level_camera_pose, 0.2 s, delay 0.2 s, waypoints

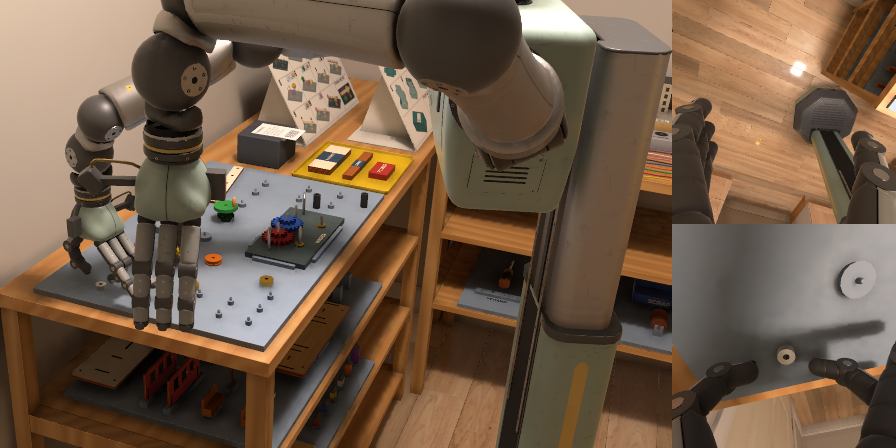R -367 773 1347, 2 100 -1, 86 -2 -50, 42, tips 0 -31 129, 23 101 131, 0 29 131, -23 102 130. L -146 479 839, 0 100 0, 1 0 100, 126, tips 0 76 145, 23 -74 147, 0 -74 147, -23 -74 147. Base. Camera 806, 3 43 90, 100 -6 0
R408693587502600499586498450042t500500500i500500500m500500500r500500500 L464620460500600500501500600126t500500500i500500500m500500500r500500500 B500500500

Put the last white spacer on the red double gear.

R408693586502600499586498450042t500502500i500502499 L463620460500600500501500600126
